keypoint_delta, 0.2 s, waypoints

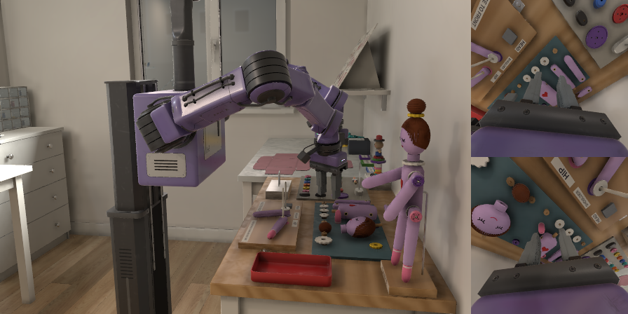R 260 336 1215, 8 98 17, -68 -7 73, 37. L 290 295 1350, -3 100 1, 91 2 41, 32. Base. Camera 438, 0 19 98, 100 2 0

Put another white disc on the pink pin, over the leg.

R505541561478501457484509463 L533554541503499505511501490 B500500500
